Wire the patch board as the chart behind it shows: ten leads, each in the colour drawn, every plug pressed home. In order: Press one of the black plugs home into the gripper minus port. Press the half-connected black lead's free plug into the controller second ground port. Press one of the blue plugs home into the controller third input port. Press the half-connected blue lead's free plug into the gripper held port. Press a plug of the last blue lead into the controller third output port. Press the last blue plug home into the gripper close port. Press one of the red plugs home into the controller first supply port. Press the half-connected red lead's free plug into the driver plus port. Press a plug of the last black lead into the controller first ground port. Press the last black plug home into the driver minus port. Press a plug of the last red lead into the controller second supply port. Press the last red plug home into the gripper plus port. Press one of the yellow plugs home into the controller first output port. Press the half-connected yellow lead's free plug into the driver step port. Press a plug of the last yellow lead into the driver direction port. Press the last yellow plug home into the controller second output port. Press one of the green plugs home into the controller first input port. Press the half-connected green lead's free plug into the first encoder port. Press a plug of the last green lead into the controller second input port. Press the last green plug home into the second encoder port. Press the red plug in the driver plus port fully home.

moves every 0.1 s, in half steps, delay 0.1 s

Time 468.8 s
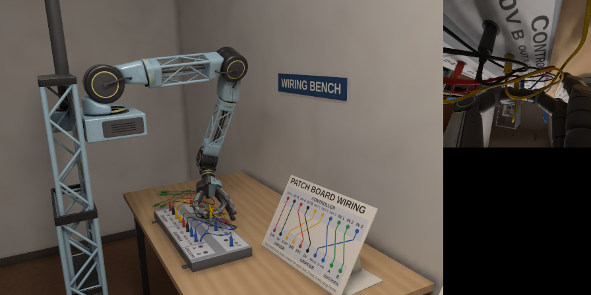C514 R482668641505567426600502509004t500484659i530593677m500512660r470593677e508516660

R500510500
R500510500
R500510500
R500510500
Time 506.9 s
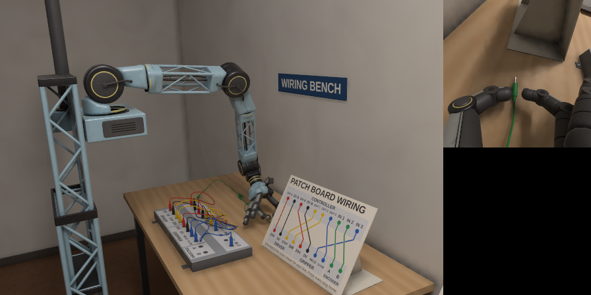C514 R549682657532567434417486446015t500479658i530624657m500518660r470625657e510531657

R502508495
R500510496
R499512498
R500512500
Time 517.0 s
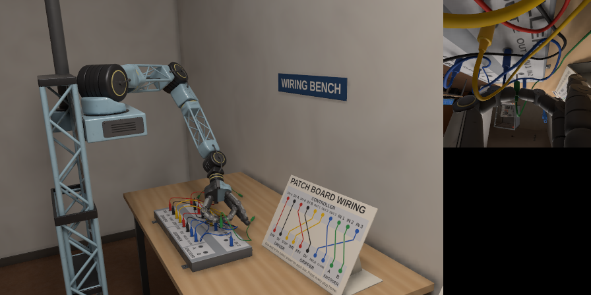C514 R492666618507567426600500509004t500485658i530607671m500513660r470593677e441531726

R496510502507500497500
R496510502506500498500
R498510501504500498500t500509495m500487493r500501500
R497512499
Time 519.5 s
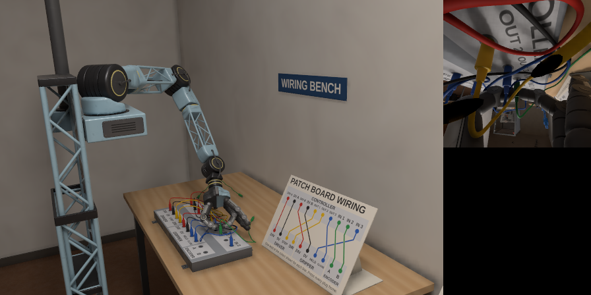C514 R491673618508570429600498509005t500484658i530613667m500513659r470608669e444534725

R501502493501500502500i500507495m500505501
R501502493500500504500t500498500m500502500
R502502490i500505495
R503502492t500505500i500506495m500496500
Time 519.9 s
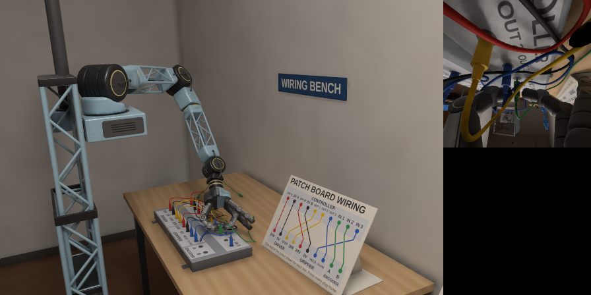C514 R491674617507571429600500509016t500479658i530620661m500519660r470624657e446534724

R500502496t500506500m500495500
R500504500m500495500
Rt500499500m500495500
R500504500t500505496i500498502m500489494r500497502
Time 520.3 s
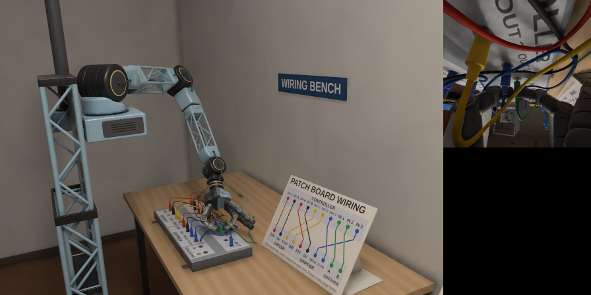C514 R491674616507570429600500509009t500483658i530625657m500515661r470624657e447535724

R500506500t500513492i500494505m500479487r500493506
R500510500t500519488i500491508m500472480r500492506
R500512500t500518490i500492507r500492506
R502514499t500517490i500492506m500473482r500492506
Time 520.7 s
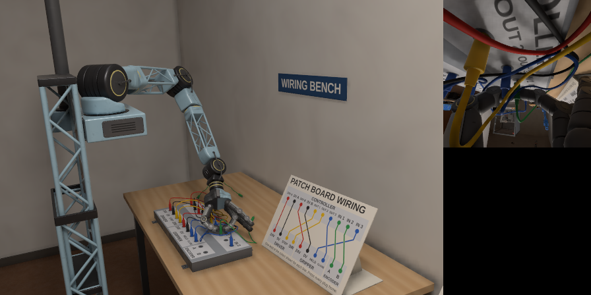C514 R491675616507570429600500509005t500484656i530619662m500513659r470617663e447535723

R502518499i500492506r500492505
R501520502i500494504r500492505
R501520502i500498501r500492505
R501518502m500473483r500492505
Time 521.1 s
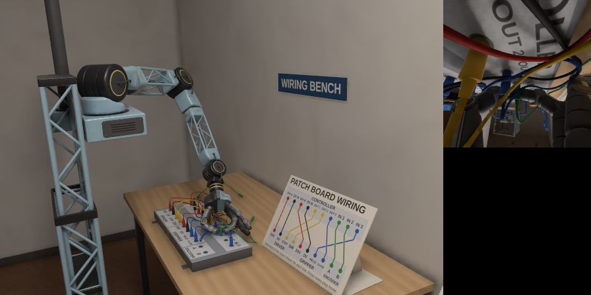C514 R491677616507571429600500509005t500484656i530607671m500513658r470608669e447537723

R501520502r500492505
Rr500491504
hold
hold
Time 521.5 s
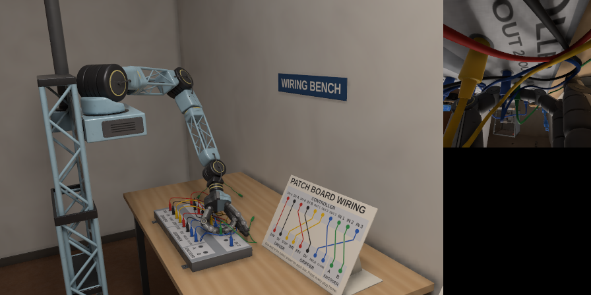C514 R491677616507571430600499509005t500485656i530603673m500513658r470597675e448537723

R503514503t500515492i500504498m500476485r500501500
R503510501t500507497i500508494m500486493r500514493
R502506499t500498501i500515489m500500499r500518490
R500500500t500495502i500512491m500505502r500521487
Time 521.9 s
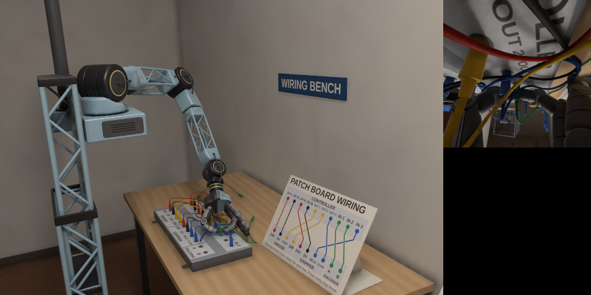C514 R491677616507571430600499509006t500484656i530607670m500513658r470603672e448537723

R498488510498500501500t500495502i500513490m500506502r500518487
R498470520500500500500t500496502i500509492m500506502
R498450525507500501500t500498501m500503501
R497438523517500504500m500501500r500503497
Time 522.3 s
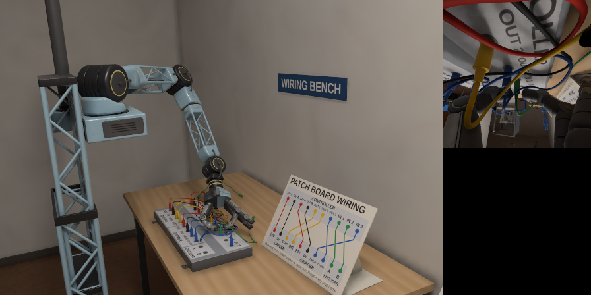C514 R491673619507571430600500510017t500479658i530622659m500519660r470622659e446533724

R497436519523500503500t500501500m500499500
R498432516523502503500
R500426511520502502500i500501500r500504497
R503424507519502503500
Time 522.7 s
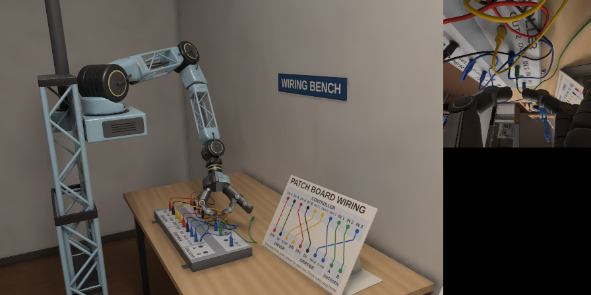C514 R491659623506581442600500510016t500479658i530624657m500519660r470622659e457508718

R508422508518502501500r500502498
R518412512517504495500
R525410517515506485500
R539430529515508463500
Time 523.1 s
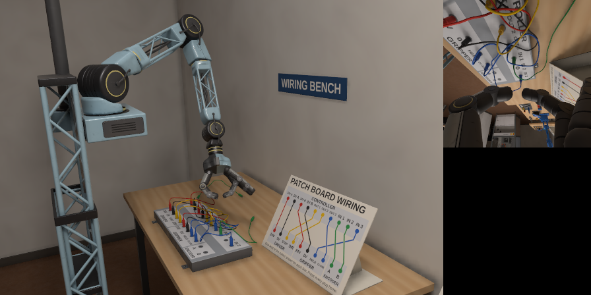C514 R494639626509589455599493507015t500480658i530625657m500519660r470625657e462474702

R552458539516510445500
R564480546523510447500e492480492
R568490547531504460500e549464442
R553498527531500482500e578454409
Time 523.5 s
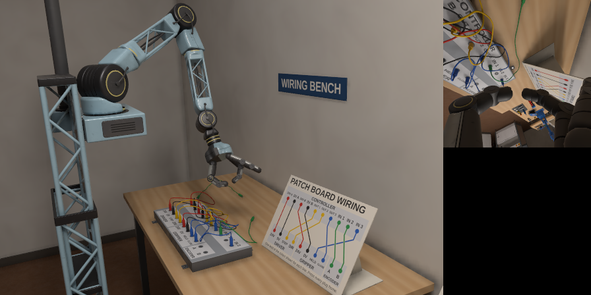C514 R505632635535587464593462498015t500480658i530625657m500519660r470625657e458469703

R530504513530494498500e584458396
R513504510526492504500e580462389
R512504508527492506500e575466387
R515504504527492508500e572470384
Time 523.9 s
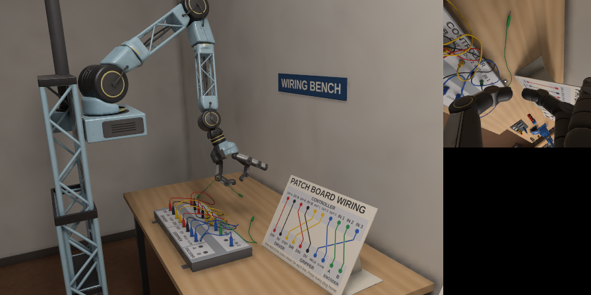C514 R511632638538591483592460494015t500480658i530625657m500519660r470625657e472460684

R513506505527492508500e568476381
R511506504527494508500e563482379
R511506504530494509500e559488379
R510506502530494509500e554494378
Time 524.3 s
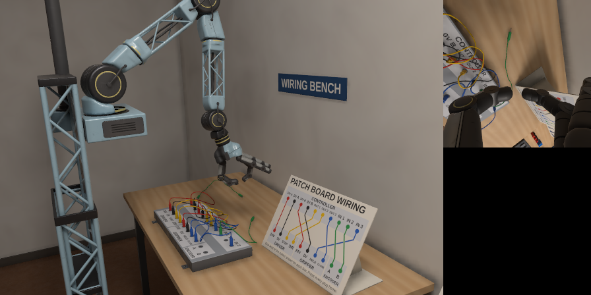C514 R514633640535594501594466492015t500480658i530625657m500519660r470625657e484455662

R510506502528494510500e550498378
R511508504528494510500e546504375
R509508505530494509500e543512372
R508510503532496508500e539520374
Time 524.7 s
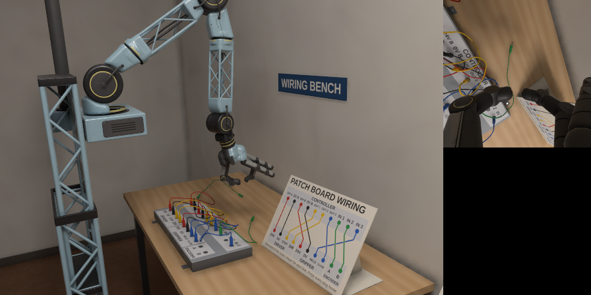C514 R517634641529593521596473490015t500480658i530625657m500519660r470625657e493454639

R510510502534496507500e537528379
R511512504534494507500e534534387
R514522507538494507500e539554398
R519540509545496509500e550586413
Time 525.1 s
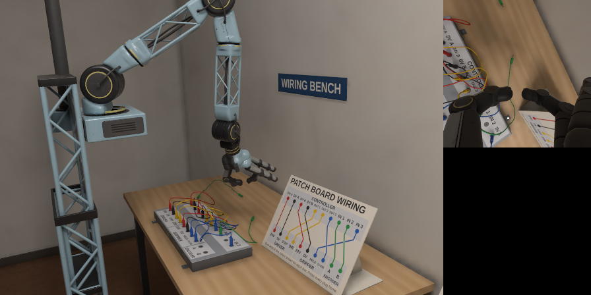C514 R519635642524588542597479488015t500480658i530625657m500519660r470625657e500458617

R519560509545498509500
R514584507533498505500
R506596504518500501500
R502588506
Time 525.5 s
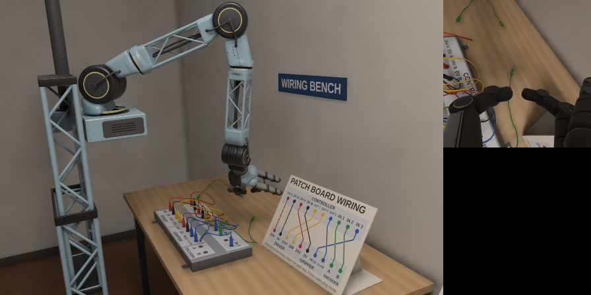C514 R523651644520575564598486486015t500480658i530625657m500519660r470625657e512484599

R500568504
R498546501502500499500
R499528498
R500512500
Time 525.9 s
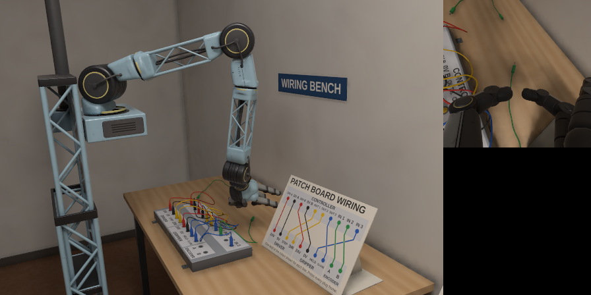C514 R523661644520573565598486486015t500480658i530625657m500519660r470625657e515494598

hold
hold
R500500500
hold
hold
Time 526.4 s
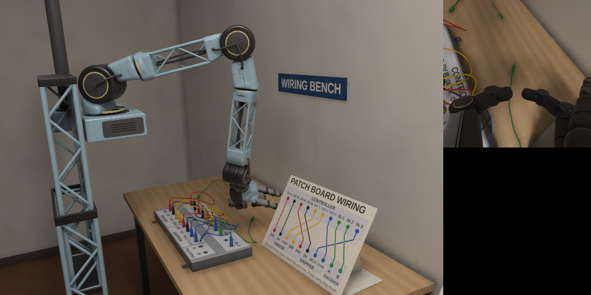C514 R523662644520573565598486485015t500480658i530625657m500519660r470625657e515496597

R501482502
R501460506500502500500
R501438523502506499500
R505434548504508498500
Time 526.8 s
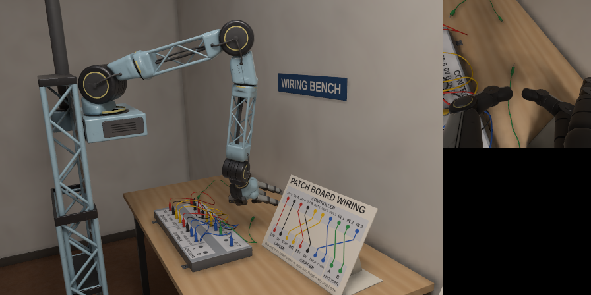C514 R523654647522573565598486483015t500480658i530625657m500519660r470625657e513489598

R511462580508514499500
R513504599512518497500
R509560581510516498500
R505598548506510498500
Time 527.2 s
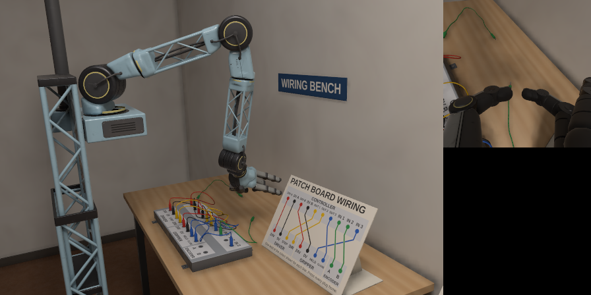C514 R526651662529569566595486474015t500480658i530625657m500519660r470625657e513488604

R501610522
R499604507e517608514
R498586501
R497568499
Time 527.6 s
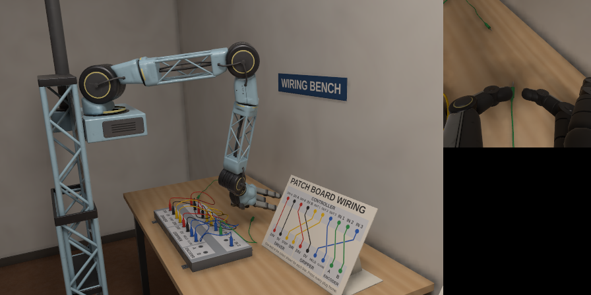C514 R526675667531568567595486471015t500480658i530625657m500519660r470625657e519515609

R499546498
R499528498
hold
hold
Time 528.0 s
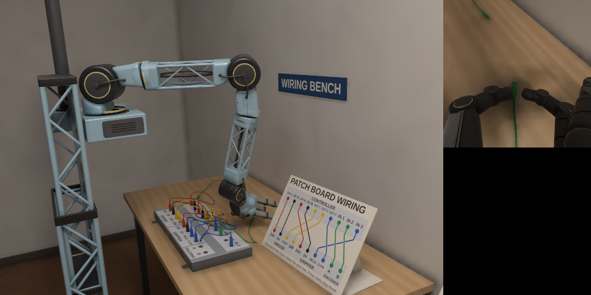C514 R526682667531568567594486471015t500480658i530625657m500519660r470625657e519521609

R500500500
hold
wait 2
R501502502
R502504506
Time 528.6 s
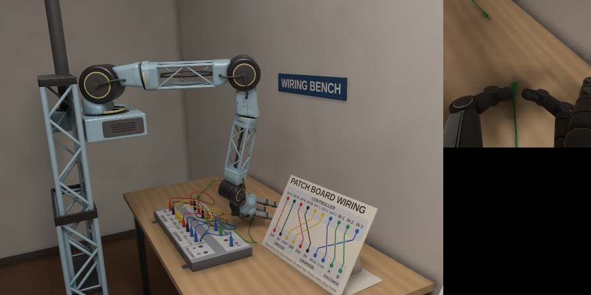C514 R526682667531568567594486470015t500480658i530625657m500519660r470625657e519521609

R501504508501500502500
R502506510
R503508507
R502508506
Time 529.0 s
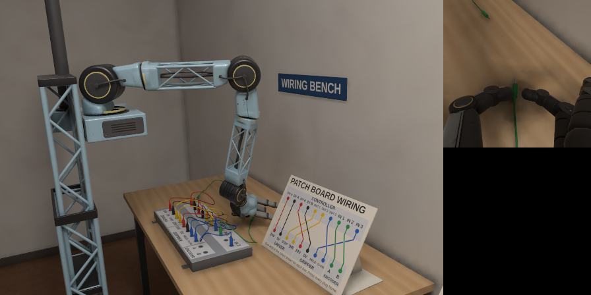C514 R527683669531568567595486470015t500480658i530625657m500519660r470625657e519522610

R502508504
R501510502
R500510500
R500510500
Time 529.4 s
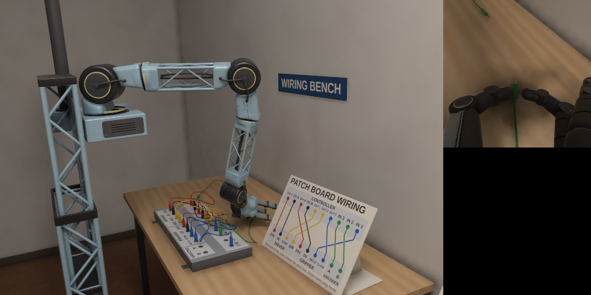C514 R527685669531568567595486470015t500480658i530625657m500519660r470625657e519525610

R500510500
R500512500
R499512498
R499510498
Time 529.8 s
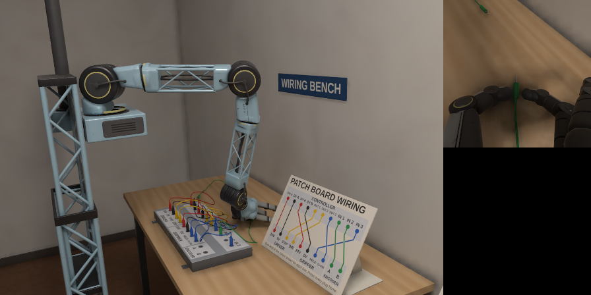C514 R527687669531568567595487470015t500480658i530625657m500519660r470625657e519527610

R500500500
Rt500499501
hold
hold
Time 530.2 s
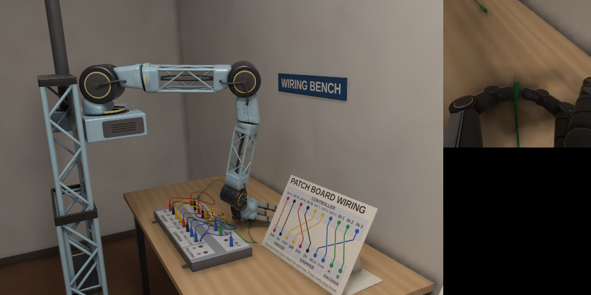C514 R527687669531568567595487470015t500480658i530625657m500519660r470625657e519527610

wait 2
R499504498t500501500m500498500
R499506498t500502499i500499501m500496498r500499501
Rt500505498i500496503m500491496r500494505
R501506497t500509496i500493506m500485492r500493506
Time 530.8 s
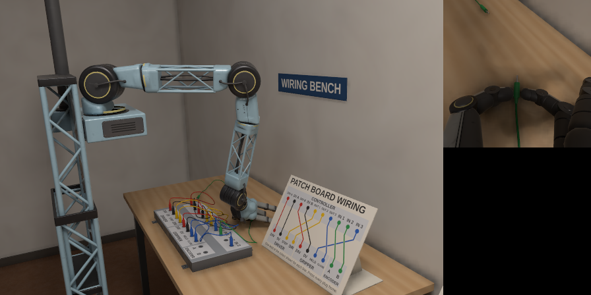C514 R527688669531568567595487470011t500482657i530624657m500516659r470624657e519527610

Rt500510495i500493506m500484491r500493506
Rt500510495i500492506r500492506
Rt500511495i500492506m500485492
R500504500i500492506r500492506
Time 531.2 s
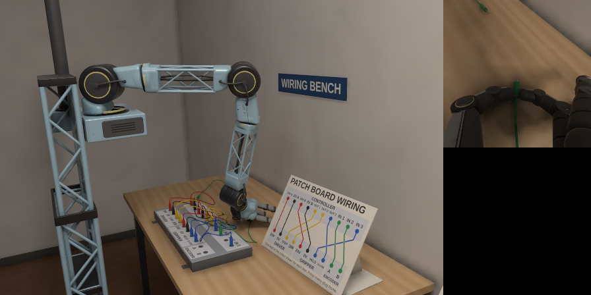C514 R527688669531568567594486470005t500484657i530615665m500512658r470621660e519528610

R501496502503498501500t500511495i500492505m500484492r500492506
R501486502t500511494i500493505
R501470502t500512493m500483490r500492506
R498458501501500502500t500512493i500496502m500482489r500492505
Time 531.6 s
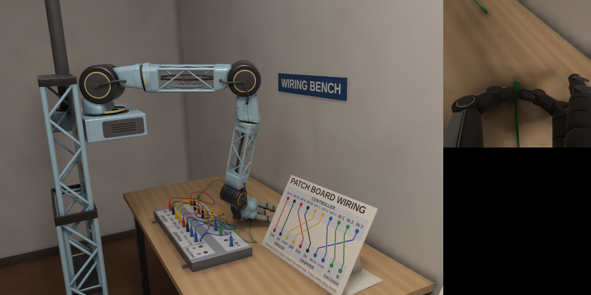C514 R527686669531567567595486471005t500484658i530607671m500512659r470614665e519526610

R500456500t500509495i500501499m500487493r500492505
R500460500t500506497i500501499m500492496r500492505
R502476499i500498501r500492505
R500492500r500492505
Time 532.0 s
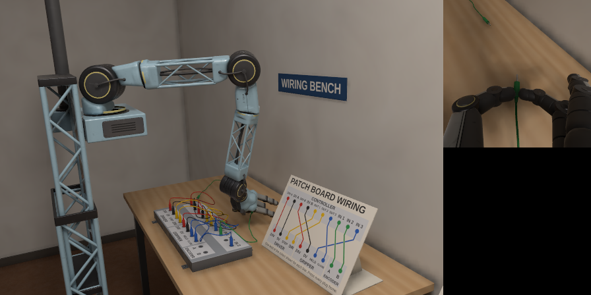C514 R527677669531567567595486471004t500484658i530606671m500513659r470605671e519518609

Ri500496502r500492504
hold
R500496500i500498501m500490495
R499480498t500507496i500497501m500489494r500498501
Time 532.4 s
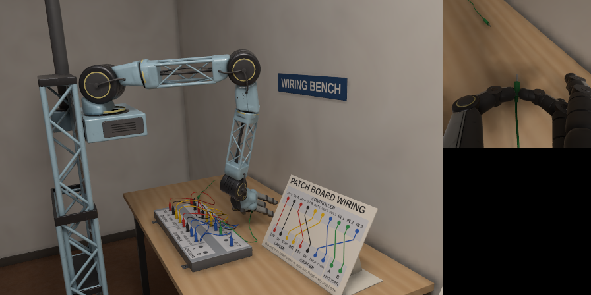C514 R527677669530567567595487471004t500485658i530601674m500513659r470596676e519517609

R499458498500498500500t500508496m500488494
R498426496498496501500i500497501
R495402493496494502500i500497501e484392503
R496388491494490502500t500509495i500497501m500487492
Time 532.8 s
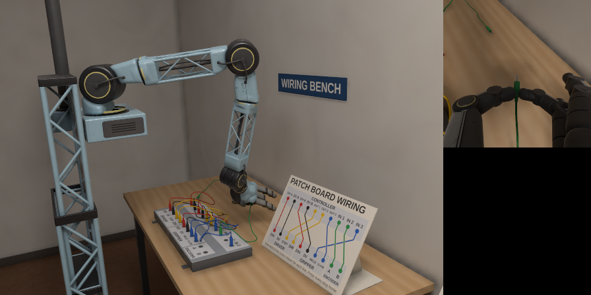C514 R527665668529568567595487473004t500485658i530597675m500513660r470595676e518508608

R493386490494486502500t500511494m500484490
R488392481490476502500t500512492m500481488
R480404469483462501500t500514491m500479486
R474430461476452491500t500515490m500477484
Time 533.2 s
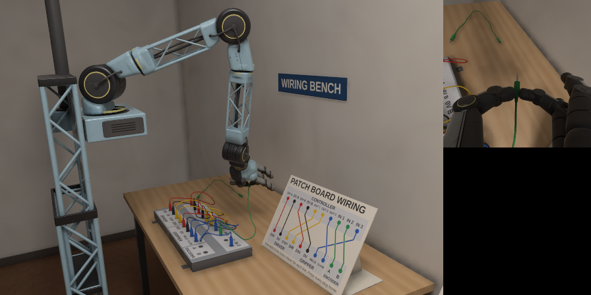C514 R524642665520573566598486486004t500485658i530595676m500513660r470595676e511481607

R470460456474444481500t500516489m500475483
R468480457475442474500
R468488455478444470500
R466490456484446468500
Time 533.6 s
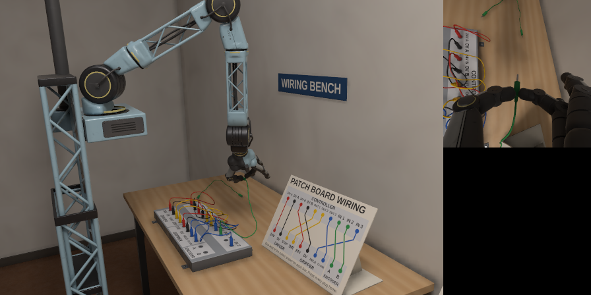C514 R518634656508582557592472527004t500485659i530595676m500513660r470595677e504464611

R468492455487446464500
R468494455491448465500
R468494457496450465500
R468496455499450468500
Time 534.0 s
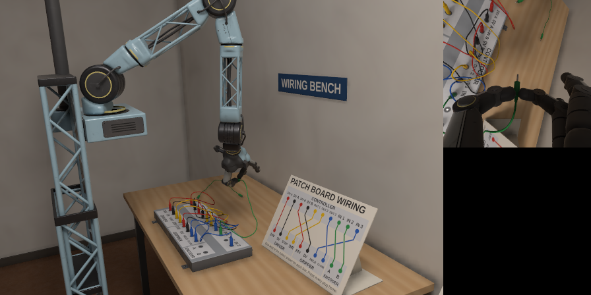C514 R510633645509584553560453564004t500485659i530595676m500512660r470595677e501460614

R467498453502452469500
R469498453504452470500
R469498453504452474500
R471498454502452475500
